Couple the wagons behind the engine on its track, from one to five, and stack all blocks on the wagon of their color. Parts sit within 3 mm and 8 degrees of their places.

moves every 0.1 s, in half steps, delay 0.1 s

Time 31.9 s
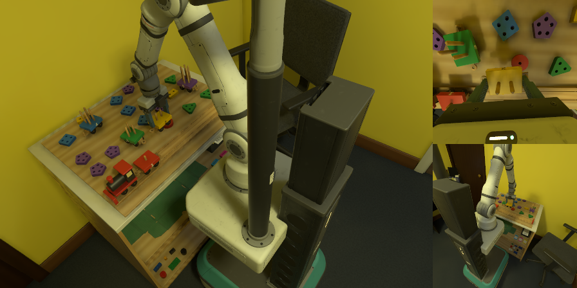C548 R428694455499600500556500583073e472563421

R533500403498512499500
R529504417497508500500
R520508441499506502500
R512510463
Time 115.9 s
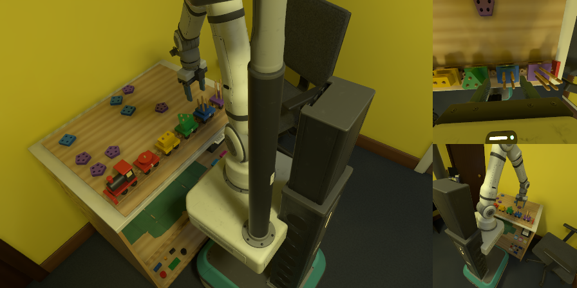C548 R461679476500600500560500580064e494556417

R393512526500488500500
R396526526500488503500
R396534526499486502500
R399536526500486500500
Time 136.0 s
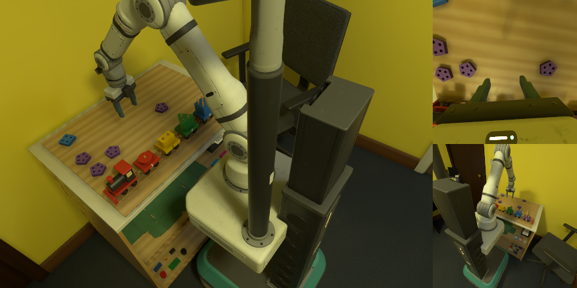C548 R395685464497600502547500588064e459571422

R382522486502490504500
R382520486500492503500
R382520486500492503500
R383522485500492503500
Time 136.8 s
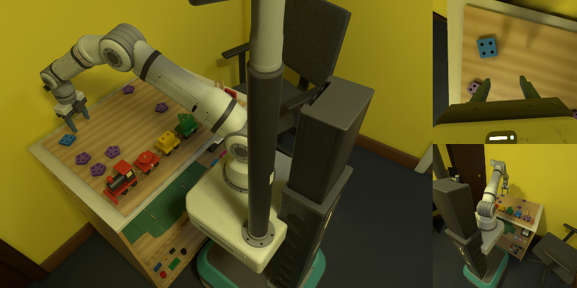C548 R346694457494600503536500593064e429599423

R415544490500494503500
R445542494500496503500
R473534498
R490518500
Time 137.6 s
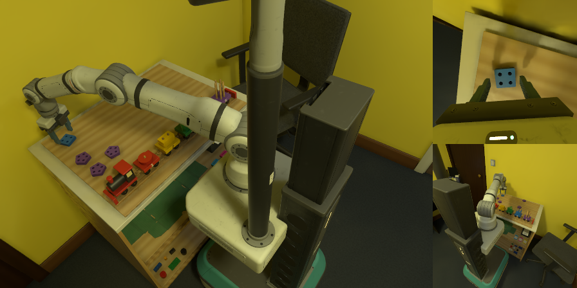C548 R328705454492600503532500595064e417624423

R502516501
R502530501
R502536501
R500526500
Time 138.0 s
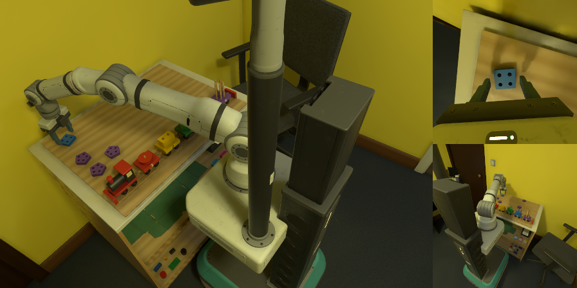C548 R328708454492600503532500595064e417625423

R501514498
hold
hold
R500498500
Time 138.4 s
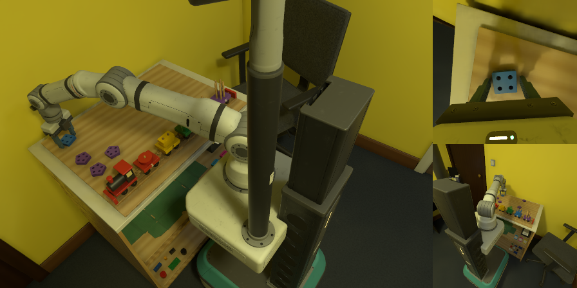C548 R328712454492600503532500595064e416627423

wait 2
R500500500500500500460
R500500500500500500460
R500500500500500500460
R500498500500500500460
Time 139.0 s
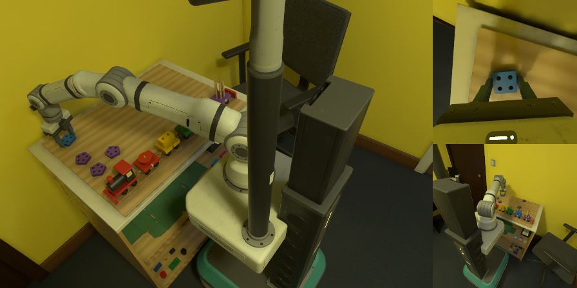C548 R328712454492600503532500595050e416627423

R500498500500500500490
R500500500500500500490
R503484500500500500490
R506458499
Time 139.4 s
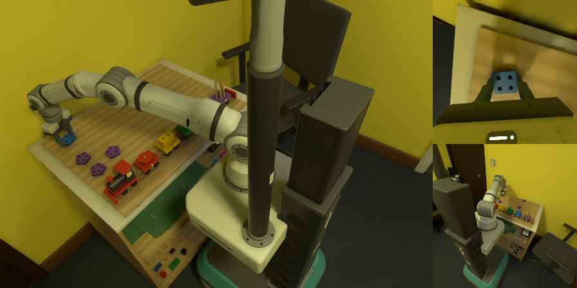C548 R328712454492600503532500595049e416627423

R523430503500502500500
R549416506500504500500
R575420509500506500500
R596436512500506500500
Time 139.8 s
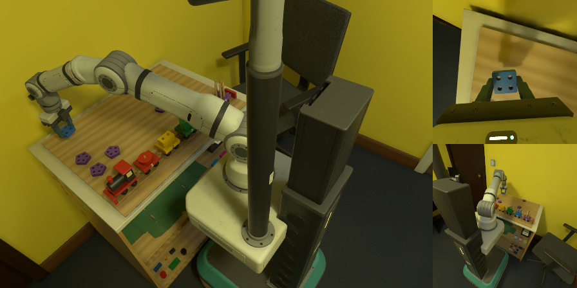C548 R334698455492600503534500594049e421615423

R608458513498506499500
R614472515498508499500
R617482515500508497500
R618486514501508498500
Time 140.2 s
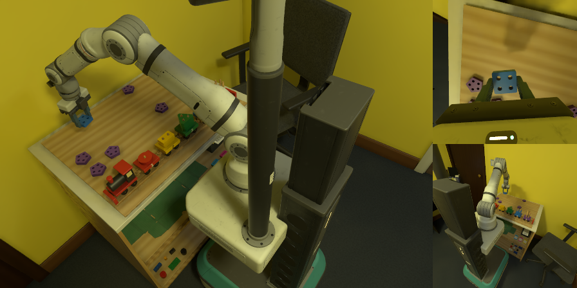C548 R356690458491600503539501592049e435591423

R618488514501508498500
R618486516500508500500
R617486515498508499500
R617486515498508499500
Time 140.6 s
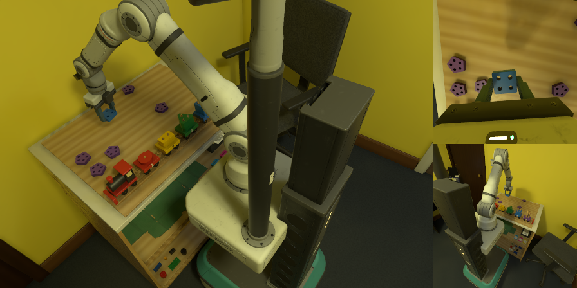C548 R381687462491600504544500590049e450577422

R618488514500510497500
R617486515501508498500
R617486515501508498500
R617486515498508499500
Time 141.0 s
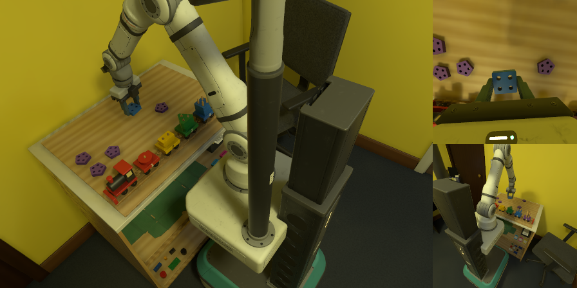C548 R405684465492600504549500587049e465567421

R617488515498508499500
R617486515500508500500
R617486515501508498500
R617486515501510498500
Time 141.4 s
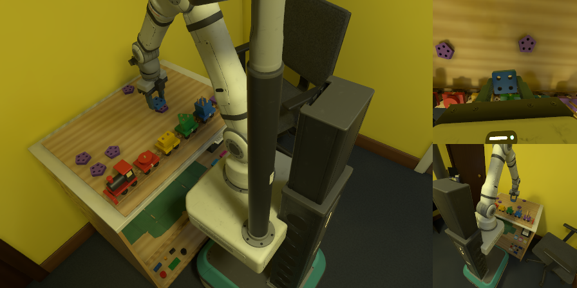C548 R429682468492600504554501584049e479560418

R617488515500508497500
R618488516500508497500
R614492515500508497500
R604496515500508500500
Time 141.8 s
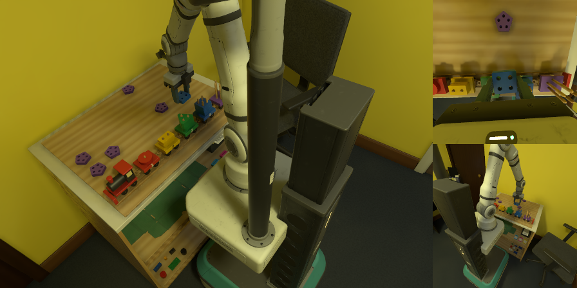C548 R453679472493600505559500581049e492556414

R582500513500506500500
R555506509501504498500
R529508506
R512506502
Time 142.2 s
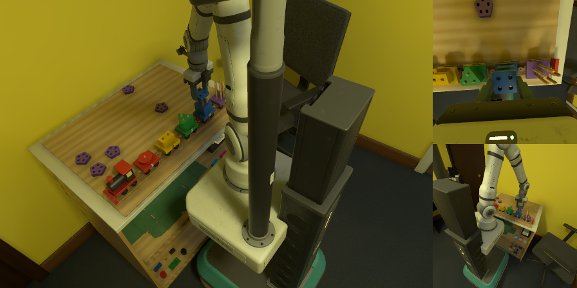C548 R468680474493600505562500578049e498554412

hold
hold
hold
R497508500
R497516500498502499500
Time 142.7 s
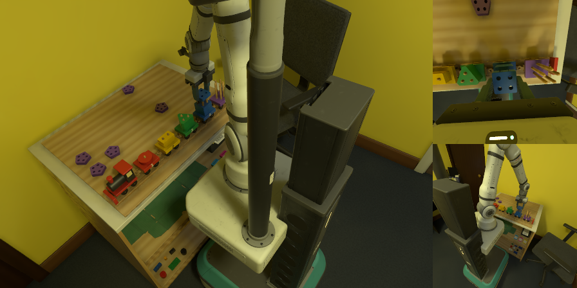C548 R469681474493600506562500578049e498554413

R497520500
R500522500
R500526500
R500528500
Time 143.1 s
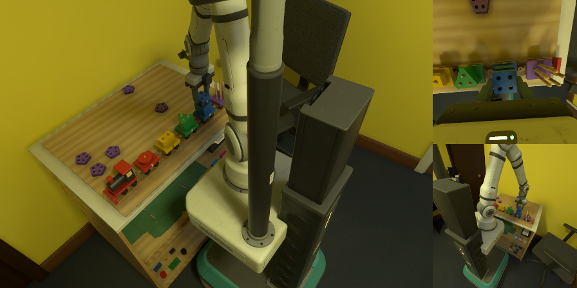C548 R469684474494600505563500578049e497555416

R500518500
R500506500
hold
hold
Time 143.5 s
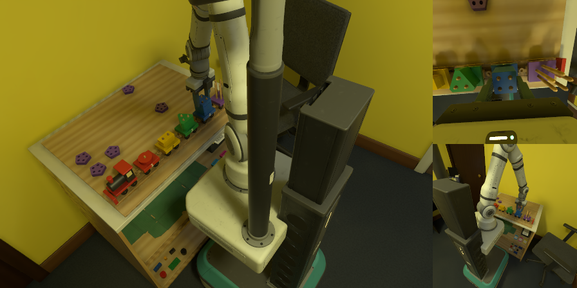C548 R469688474494600505563500578049e495556419

R500500500500500500521
hold
hold
hold
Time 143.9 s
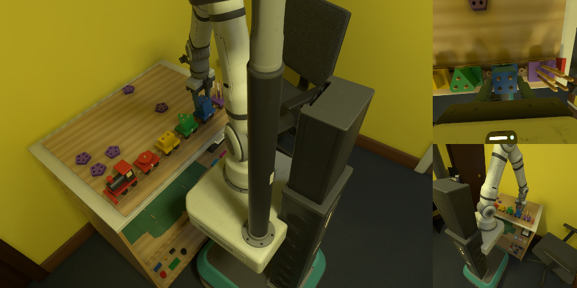C548 R469688474494600505563500578058e495556419

hold
hold
R499496502
R493474502500498500500
R484452507500496500500
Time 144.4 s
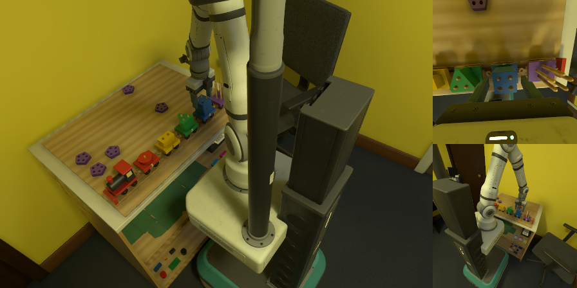C548 R469688474494600505563500578070e495556419

R451458522498492499500
R419484540497486497500
R398512549495484496500
R398526549498482496500
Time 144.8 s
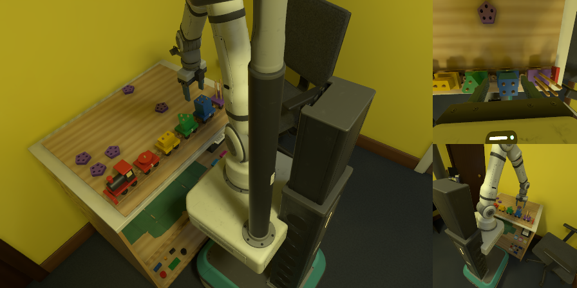C548 R459681478495600504558500581070e493557419

R401536546498482496500
R402542547498484496500
R405550547497484497500
R411554543498484499500
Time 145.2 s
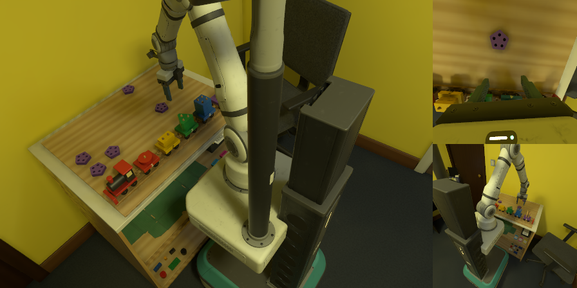C548 R438688488498600501548500588070e479565432

R424562536498486499500
R440564529500490497500
R463554517
R484538507502498501500
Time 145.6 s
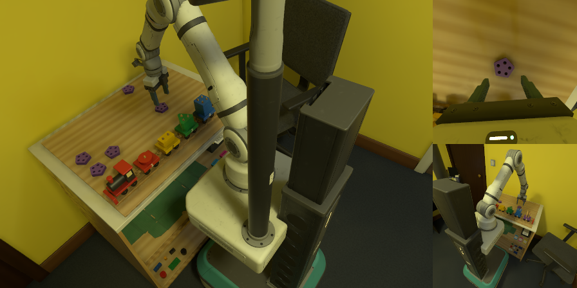C548 R422700495501600499539500592070e465578443

R496520502
hold
hold
hold
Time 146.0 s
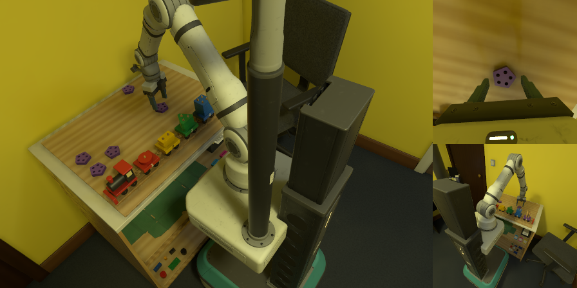C548 R420705496500600500538500593070e462582446

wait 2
R503516500
R503532500
R501536498
R500526500
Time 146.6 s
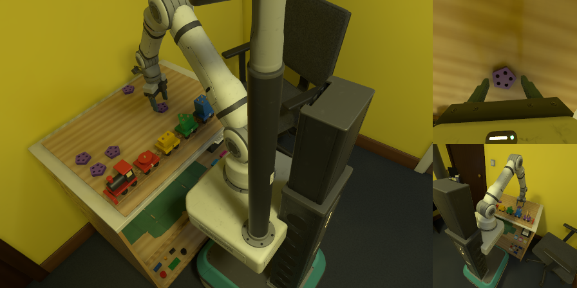C548 R420709496500600500538500592070e461583447

R500514500
hold
hold
hold
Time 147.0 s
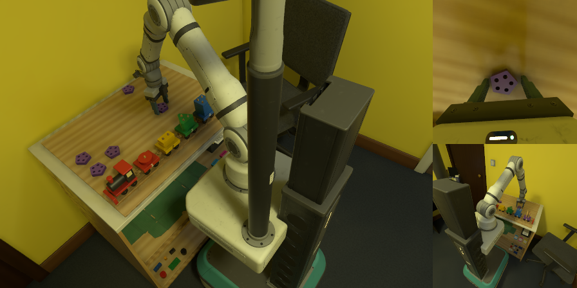C548 R420712496500600500538500592070e460585448

hold
R500500500500500500460
R501498498500500500460
R500498500500500500460
R500500500500500500460
R500500500500500500460
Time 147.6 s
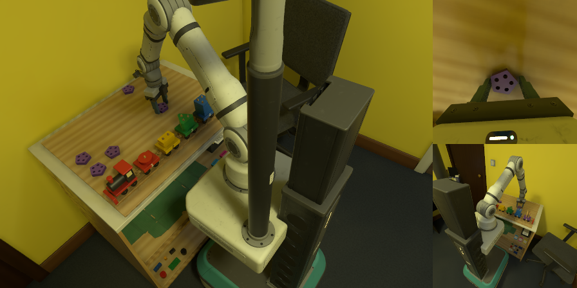C548 R420712496500600500538500592057e460585448

R500500500500500500490
R500496500500500500490
R500476500500500500490
R506452499
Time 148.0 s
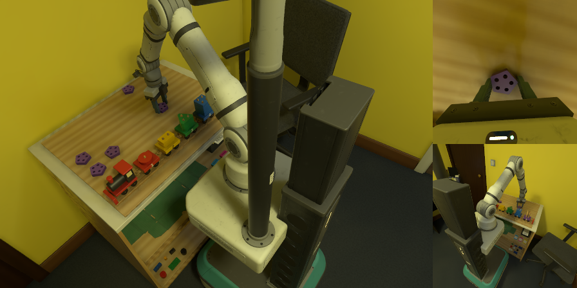C548 R420711496500600500538500592055e460585448

R518426500
R535412498
R558414498
R575426497
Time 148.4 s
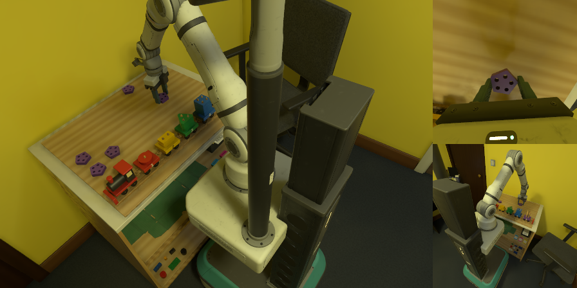C548 R425696496500600500538500593055e466577443

R588442497498498499500
R595452497
R601462497
R602468495
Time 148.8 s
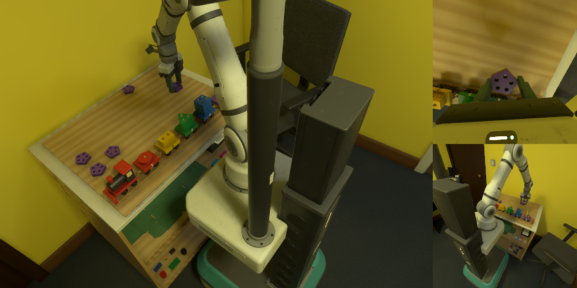C548 R443684496500600500537500593055e479567436

R602470495
R603470497500498500500
R603472497
R603476497
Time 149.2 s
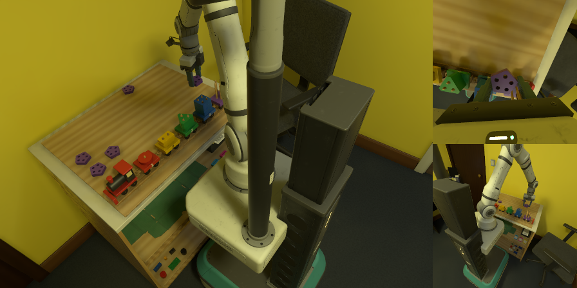C548 R465678495499600500536501593055e491561430

R593484496500498497500
R579494498
R554504500
R531512500
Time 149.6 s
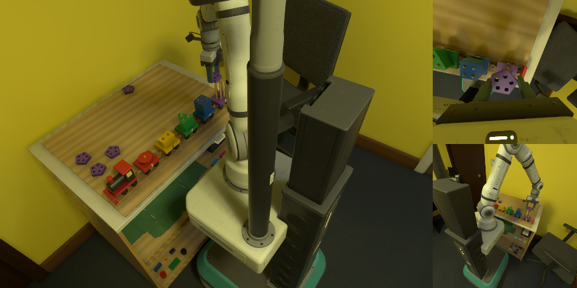C548 R483676495500600500536500593055e499558426

R513510500
R503504500
hold
hold
R500508500
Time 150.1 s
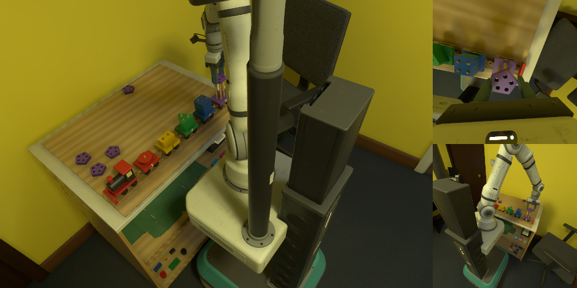C548 R485677495500600500535500593055e500558426

R500516500
R500526500
R500530500
R500542500
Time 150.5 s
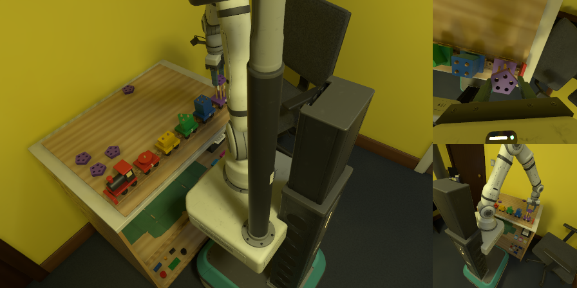C548 R485680495500600500536500593055e500559428

R498554499
R498562499
R500560500
R500548500
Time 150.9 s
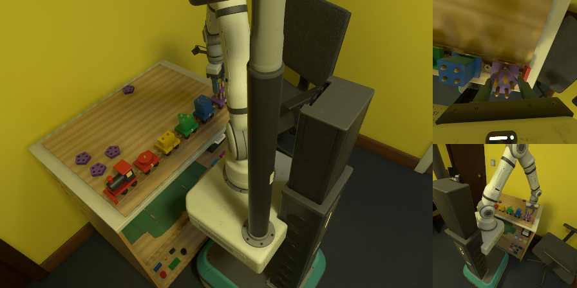C548 R485691495500600499536501593055e498563435

R500536500
R500520500
hold
hold
